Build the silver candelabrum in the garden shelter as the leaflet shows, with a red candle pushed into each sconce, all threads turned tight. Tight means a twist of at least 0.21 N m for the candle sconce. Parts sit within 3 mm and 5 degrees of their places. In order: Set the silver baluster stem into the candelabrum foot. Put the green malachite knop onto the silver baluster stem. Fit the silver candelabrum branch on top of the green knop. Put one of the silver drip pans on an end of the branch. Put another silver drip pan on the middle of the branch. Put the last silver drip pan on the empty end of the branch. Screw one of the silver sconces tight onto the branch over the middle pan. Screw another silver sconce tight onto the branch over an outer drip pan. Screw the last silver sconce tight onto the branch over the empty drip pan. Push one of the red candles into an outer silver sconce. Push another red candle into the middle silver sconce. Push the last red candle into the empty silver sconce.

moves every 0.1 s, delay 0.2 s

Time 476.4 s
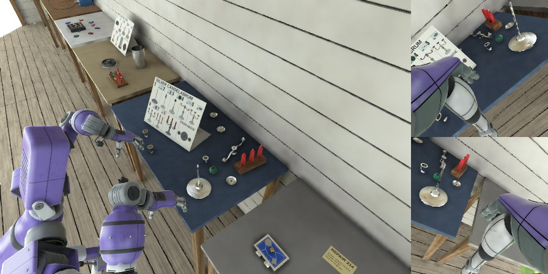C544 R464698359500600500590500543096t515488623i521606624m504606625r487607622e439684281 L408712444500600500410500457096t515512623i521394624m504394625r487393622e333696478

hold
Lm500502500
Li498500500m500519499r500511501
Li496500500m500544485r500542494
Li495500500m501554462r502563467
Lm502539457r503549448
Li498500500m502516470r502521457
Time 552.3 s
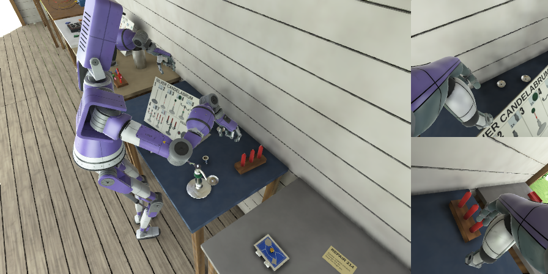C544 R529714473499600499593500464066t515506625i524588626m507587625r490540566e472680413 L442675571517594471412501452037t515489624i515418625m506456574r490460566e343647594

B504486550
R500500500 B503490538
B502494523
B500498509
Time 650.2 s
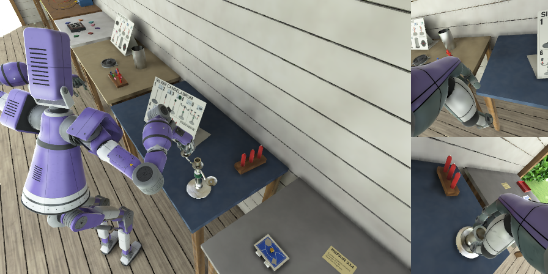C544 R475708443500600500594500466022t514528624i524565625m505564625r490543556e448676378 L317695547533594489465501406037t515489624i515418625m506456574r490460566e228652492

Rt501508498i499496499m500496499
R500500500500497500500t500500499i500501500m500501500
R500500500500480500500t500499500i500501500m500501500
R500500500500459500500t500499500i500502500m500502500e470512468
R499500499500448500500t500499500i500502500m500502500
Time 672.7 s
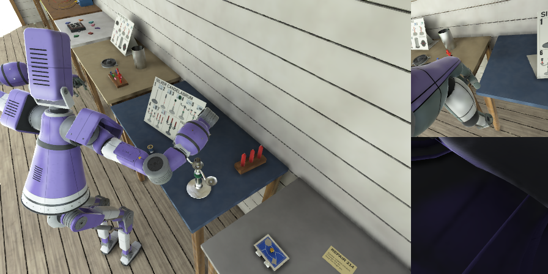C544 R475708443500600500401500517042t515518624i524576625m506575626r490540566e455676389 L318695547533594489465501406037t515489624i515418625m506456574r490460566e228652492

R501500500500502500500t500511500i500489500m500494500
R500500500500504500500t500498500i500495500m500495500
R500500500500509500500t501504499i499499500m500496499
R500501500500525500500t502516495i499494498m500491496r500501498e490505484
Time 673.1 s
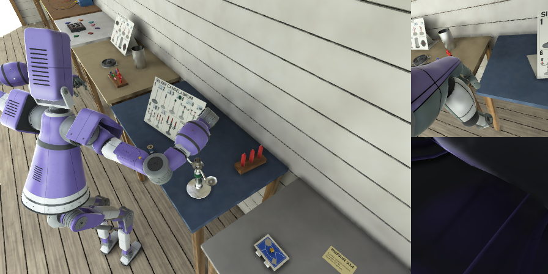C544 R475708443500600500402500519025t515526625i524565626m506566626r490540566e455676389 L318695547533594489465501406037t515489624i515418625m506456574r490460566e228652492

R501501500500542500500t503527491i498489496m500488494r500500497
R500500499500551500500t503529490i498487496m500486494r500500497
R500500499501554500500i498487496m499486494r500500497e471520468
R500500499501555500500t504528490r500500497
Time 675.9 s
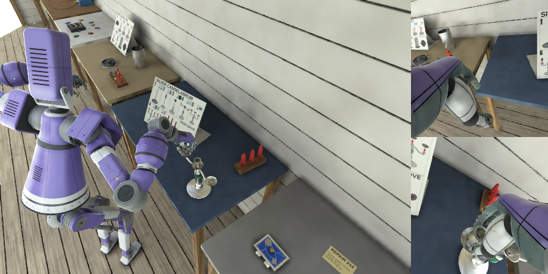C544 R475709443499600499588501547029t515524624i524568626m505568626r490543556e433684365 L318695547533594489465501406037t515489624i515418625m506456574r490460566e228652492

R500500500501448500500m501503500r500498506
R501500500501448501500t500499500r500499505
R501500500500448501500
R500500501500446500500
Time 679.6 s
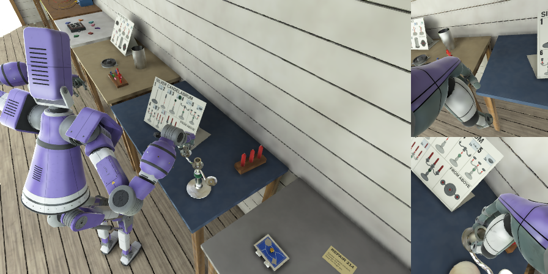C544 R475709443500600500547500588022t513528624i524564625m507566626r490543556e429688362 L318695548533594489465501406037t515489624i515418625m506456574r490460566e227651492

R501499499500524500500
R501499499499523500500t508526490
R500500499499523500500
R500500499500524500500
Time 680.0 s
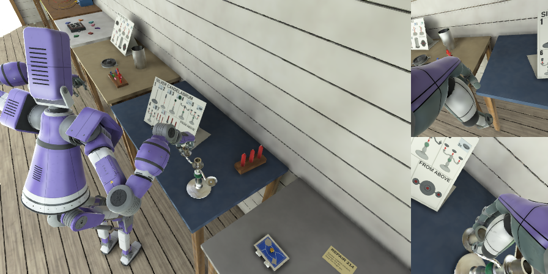C544 R475709443500600500574500567022t511528624i524564625m507566626r490543556e428686362 L317695548533594489465501406037t515489624i515418625m506456574r490460566e227651492

R500500499500523500500t510527491m498484493
R500500498499518501500e512501508
R500500499500499500500t512527490i498488496e500499501
hold
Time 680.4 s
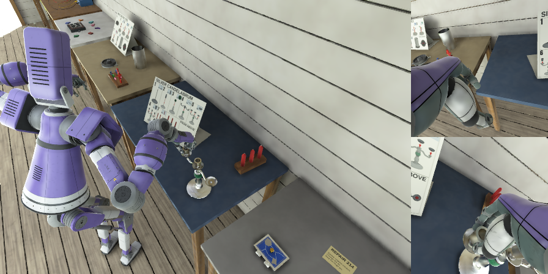C544 R475709443501600501592499539021t510528623i524562625m507566626r490543556e432684364 L318695548533594489465501406037t515489624i515418625m506456574r490460566e227651492

hold
hold
hold
hold
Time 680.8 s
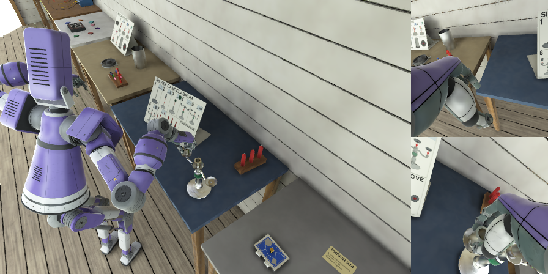C544 R475709443501600501592499540021t512528623i524562625m506566626r490543556e432684363 L318695547533594489465501406037t515489624i515418625m506456574r490460566e228652492

Rt511524492i497489496m500485493
Rt505511497i499495498m500493497
Rt499500500i500501500m499500500
Rt500499500m499501500
Rt500498500i500501500m500501500
Rt500498500i500501500m500502500
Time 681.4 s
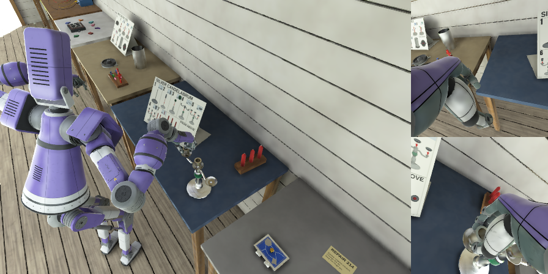C544 R475709444501600501592499540023t512527624i525564625m506567626r490543556e432684364 L318695548533594489465501406037t515489624i515418625m506456574r490460566e228652492

R500500500t500497500i499502500m500504500
Rt501492500i500510499m500508499r500498504
Rt502493500i499511499m501506499r500497506
Rt503496501i499507500r500497507
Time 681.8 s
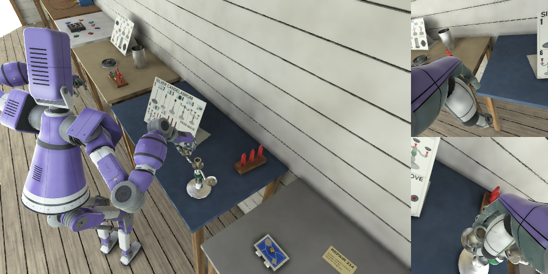C544 R475709443501600501592499540029t512524624i525567625m505570626r490543556e432683364 L318695548533594489465501406037t515489624i515418625m506456574r490460566e228652492

Ri499501500r500499505
Rr500500504
Ri500499500
hold
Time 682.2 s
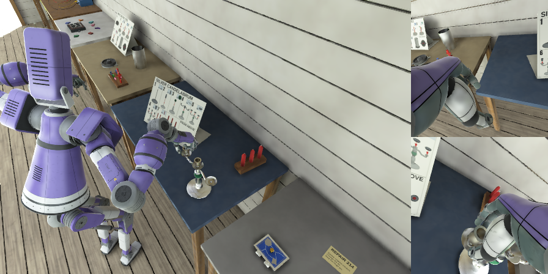C544 R475709443501600501592499540043t514518625i524576625m506576625r490540563e432684364 L318695547533594489465501406037t515489624i515418625m506456574r490460566e228652492

hold
R500490500t500498499i500502500m500502500
R499479501
R497474506500497500500t500498500
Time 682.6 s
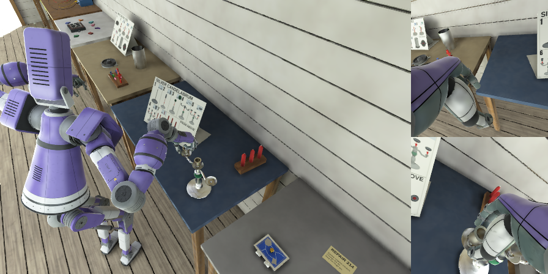C544 R475708443501600501592499540042t515518625i524575625m506576625r490540566e432683364 L318695547533594489465501406037t515489624i515418625m506456574r490460566e228652492

R494475511500493500500
R491484518500487500500
R488494523500484500500
R486502525500482500500
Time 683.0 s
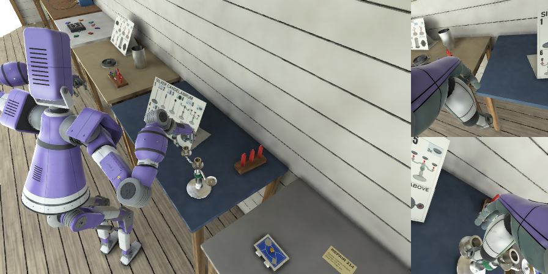C544 R473698447501600501589499546047t515516624i524577625m506578625r490540566e437682367 L318695548533594489465501406037t515489624i515418625m506456574r490460566e228652492

R485506524500482500500
R485508523500482501500
R485509522500481501500
R485511521500482500500e505494505
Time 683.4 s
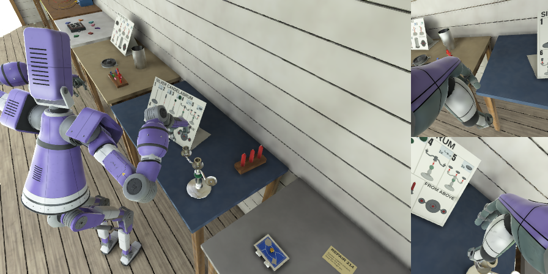C544 R467699457501600501573499568047t515516624i524577625m506578625r490540566e441681371 L318695547533594489465501406037t515489624i515418625m506456574r490460566e228652492

R485512521500482500500
R484512521500481500500
R483513520500482500500
R483513520501482500500
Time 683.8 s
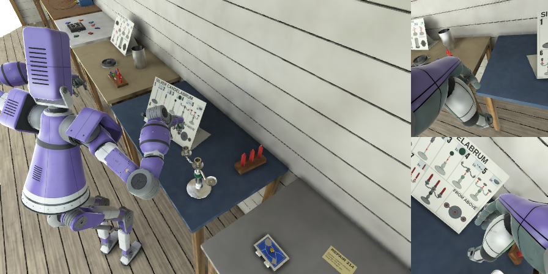C544 R460704467500600500551500586047t515516624i524577625m506578625r490540566e444679374 L318695547533594489465501406037t515489624i515418625m506456574r490460566e227651492

R483513519500482501500
R483513517500482501500
R482514517500482500500
R481515517500482500500
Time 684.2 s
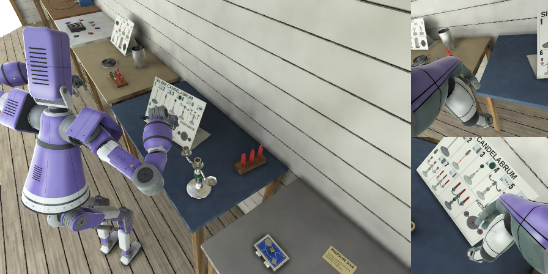C544 R452709475500600500526500597047t515516624i524577625m506578625r490540566e448678378 L318695547533594489465501406037t515489624i515418625m506456574r490460566e227651492

R481515516500482500500
R481515515501482500500
R480514513501482500500
R479515512500482500500
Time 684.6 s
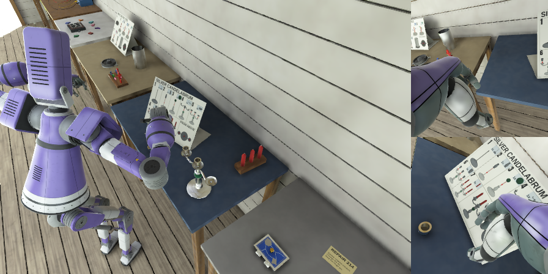C544 R444716482500600499498501600047t515516624i524577625m506578625r490540566e452676384 L318695548533594489465501406037t515489624i515418625m506456574r490460566e227651492

R478515511500482501500
R477516509500481501500
R477516506500482500500
R476517503500482500500
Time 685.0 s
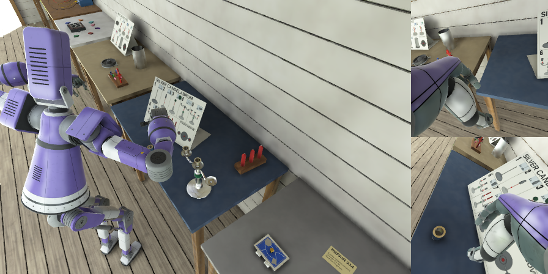C544 R435722487500600500471500596047t515516624i524577625m506578625r490540566e456674391 L318695548533594489465501406037t515489624i515418625m506456574r490460566e227651492

R477516500500482500500
R479517498500482500500
R481518496500484500500
R486521494500490500500
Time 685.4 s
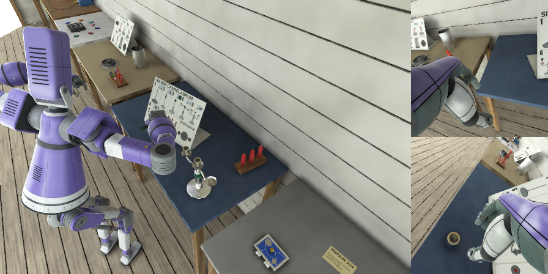C544 R425729488501600500446501584047t515516624i524577625m506578625r490540566e459672398 L318695547533594489465501406037t515489624i515418625m506456574r490460566e227651492

R491521495500495501500
R495514497500498501500
hold
hold
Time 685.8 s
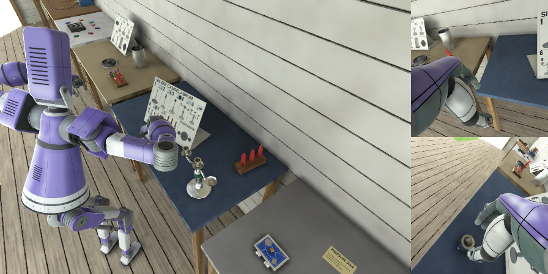C544 R419738486500600499435501576047t515516624i524577625m506578625r490540566e461672401 L318695547533594489465501406037t515489624i515418625m506456574r490460566e227651492

hold
R500508500
R500516500
R500521500
R500523500
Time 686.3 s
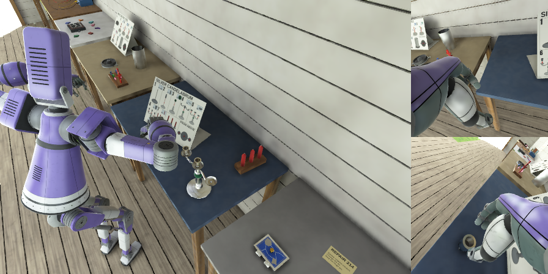C544 R419740486500600499435500576047t515516624i524577625m506578625r490540566e461672402 L318695547533594489465501406037t515489624i515418625m506456574r490460566e227651492

R500520500e504498509
R500514500e503495508
R500508500
hold
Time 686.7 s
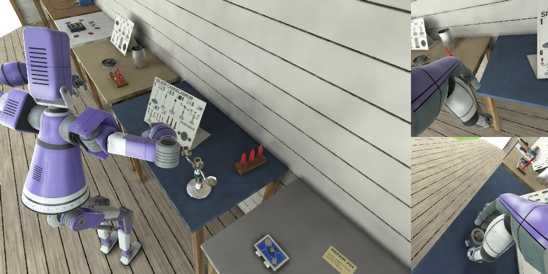C544 R419749486500600499435500576047t515516624i524577625m506578625r490540566e462672406 L318695547533594489465501406037t515489624i515418625m506456574r490460566e227651492

hold
hold
Rt500506500i500495500m500495500
Rt500512500i500490500m500489500
Rt500512500i500489500m500488500
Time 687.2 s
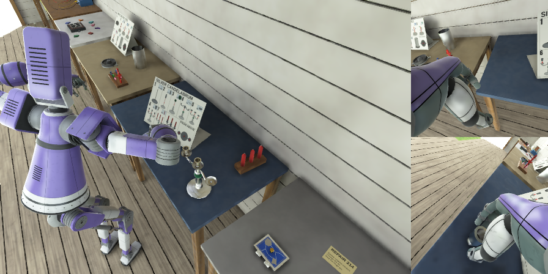C544 R419751486500600500435500576047t515516624i524577625m506578625r490540566e462672407 L318695547533594489465501406037t515489624i515418625m506456574r490460566e227651492

Rt500511500i500489500m500488500
Rt500501499i500501500m500499500
Rt501505498i499501500m500499499r500500499
Rt501510497i499499499m500497498r500500497
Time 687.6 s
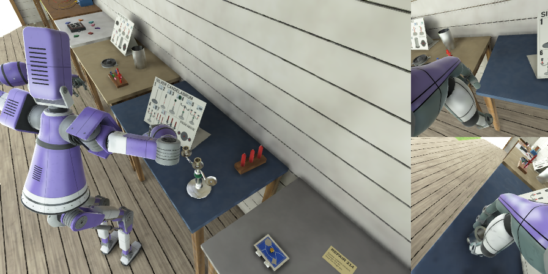C544 R419751486500600500435500576025t515526625i524566625m506567626r490540566e462672407 L318695547533594489465501406037t515489624i515418625m506456574r490460566e227651492

Ri499497499m500495498
Rt500510498i500495499m500493498r500500497
Rt500506499i500497500m500495498r500500497
hold
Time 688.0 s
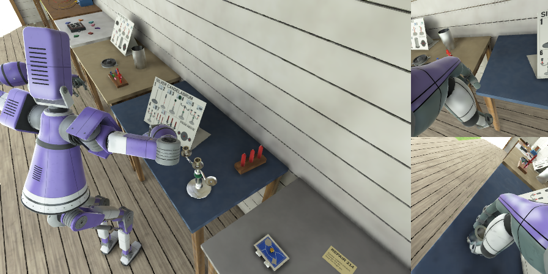C544 R419751486500600500435500576024t515528624i523567625m507568626r490540563e462672407 L318695547533594489465501406037t515489624i515418625m506456574r490460566e227651492

Rr500500497
hold
R501494500
R501485500r500501498
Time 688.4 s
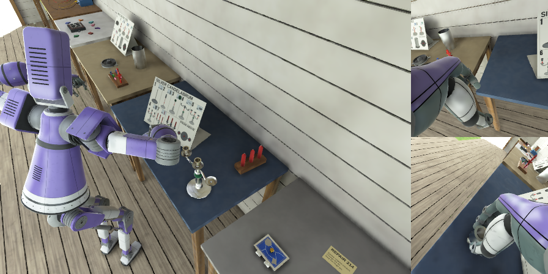C544 R419751486500600500435500576025t515527624i524566625m507567625r490540560e462672407 L318695547533594489465501406037t515489624i515418625m506456574r490460566e227651492

R500474500500501500500
R500463501500503500500
R499455500500506500500r500502499
R499450500500508500500t500508498
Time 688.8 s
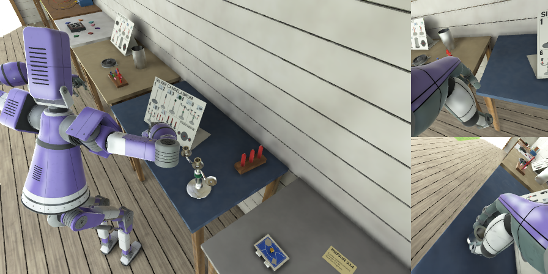C544 R419745486500600500436500577025t515527624i524566625m507567625r490541557e461672404 L318695548533594489465501406037t515489624i515418625m506456574r490460566e227651492

R500448500500509500500t500510498i499497499m499495498
R500447500500509500500t500511497m499494498
R499448499499508500500i500496499
R499448499499508500500i500496499
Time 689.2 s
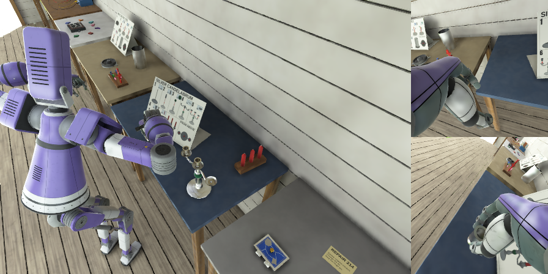C544 R419724486500600500444500583024t515527624i524566625m506567625r490543556e459672397 L318695547533594489465501406037t515489624i515418625m506456574r490460566e227651492

R499448500500508500500
R499447500500509500500
R499447499500509500500
R499447499500509501500
